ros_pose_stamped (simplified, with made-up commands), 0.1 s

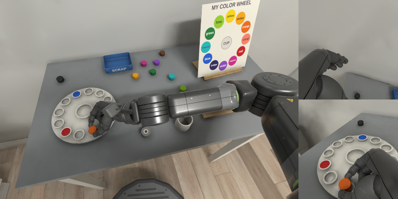R 343 153 30, -35 61 -71, 87 50 0, 11, tips 15 28 124, 15 64 125, 6 45 63, -10 43 55, -22 42 51. L 456 375 298, 45 -55 -70, -77 -64 0, 96, tips 15 12 123, 21 -106 124, 4 -106 125, -13 -107 122, -28 -104 102. Base. Camera 151 -3 455, 57 -5 -82, -7 -100 1
right_pose: {position: {x: 0.3432, y: 0.1528, z: 0.0298}, orientation: {x: -0.462, y: -0.800, z: -0.193, w: 0.331}}
right_gripper: {position: 0.0115}
right_thumb: {thumb_x: 0.0148, thumb_y: 0.0281, thumb_z: 0.1244}
right_index: {index_x: 0.0153, index_y: 0.0644, index_z: 0.1252}
right_middle: {middle_x: 0.0063, middle_y: 0.0447, middle_z: 0.0627}
right_ring: {ring_x: -0.0101, ring_y: 0.0433, ring_z: 0.0554}
right_little: {little_x: -0.0219, little_y: 0.0417, little_z: 0.0509}
left_pose: {position: {x: 0.4556, y: 0.3750, z: 0.2984}, orientation: {x: 0.835, y: -0.394, z: 0.348, w: 0.163}}
left_gripper: {position: 0.0960}
left_thumb: {thumb_x: 0.0150, thumb_y: 0.0120, thumb_z: 0.1231}
left_index: {index_x: 0.0211, index_y: -0.1056, index_z: 0.1242}
left_middle: {middle_x: 0.0040, middle_y: -0.1062, middle_z: 0.1253}
left_ring: {ring_x: -0.0126, ring_y: -0.1069, ring_z: 0.1215}
left_little: {little_x: -0.0281, little_y: -0.1044, little_z: 0.1022}
base: {forward: 0.0000, left: 0.0000, turn_left: 0.000}

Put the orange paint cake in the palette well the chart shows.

right_pose: {position: {x: 0.3432, y: 0.1529, z: 0.0295}, orientation: {x: -0.466, y: -0.798, z: -0.194, w: 0.330}}
right_gripper: {position: 0.0137}
right_thumb: {thumb_x: 0.0148, thumb_y: 0.0261, thumb_z: 0.1244}
right_index: {index_x: 0.0153, index_y: 0.0656, index_z: 0.1250}
right_ring: {ring_x: -0.0102, ring_y: 0.0436, ring_z: 0.0551}
right_little: {little_x: -0.0213, little_y: 0.0410, little_z: 0.0511}
left_pose: {position: {x: 0.4557, y: 0.3750, z: 0.2983}, orientation: {x: 0.835, y: -0.394, z: 0.348, w: 0.163}}
